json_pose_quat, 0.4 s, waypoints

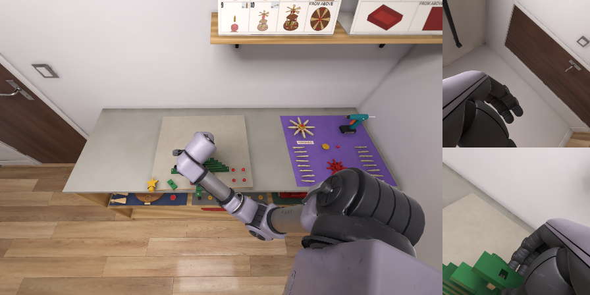R 462 -347 265, 6 2 -100, 54 -84 1, 20, tips 15 27 124, 22 62 125, 5 62 125, -12 42 56, -28 39 51. L 478 295 345, 69 8 -72, -73 12 -67, 42, tips 15 -18 124, 23 -76 125, 5 -75 125, -13 -76 122, -34 -76 109. Base. Head -60 58. Camera 194 -60 894, 27 -46 -84, -87 -50 0
{"right": {"position": [0.462, -0.347, 0.265], "rotation": [0.004, -0.960, -0.280, -0.031], "gripper": 0.020, "thumb": [0.015, 0.027, 0.124], "index": [0.022, 0.062, 0.125], "middle": [0.005, 0.062, 0.125], "ring": [-0.012, 0.042, 0.056], "little": [-0.028, 0.039, 0.051]}, "left": {"position": [0.478, 0.295, 0.345], "rotation": [0.302, -0.625, 0.686, -0.216], "gripper": 0.042, "thumb": [0.015, -0.018, 0.124], "index": [0.023, -0.076, 0.125], "middle": [0.005, -0.075, 0.125], "ring": [-0.013, -0.076, 0.122], "little": [-0.034, -0.076, 0.109]}, "base": [0.000, 0.000, 0.000], "head": [-1.051, 1.006]}

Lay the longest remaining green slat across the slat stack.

{"right": {"position": [0.463, -0.347, 0.252], "rotation": [0.004, -0.959, -0.280, -0.031], "gripper": 0.005, "thumb": [0.019, 0.058, 0.113], "index": [0.021, 0.046, 0.119], "middle": [0.005, 0.048, 0.118], "ring": [-0.011, 0.041, 0.057], "little": [-0.027, 0.039, 0.051]}, "left": {"position": [0.478, 0.295, 0.344], "index": [0.023, -0.075, 0.125], "ring": [-0.014, -0.076, 0.122]}}
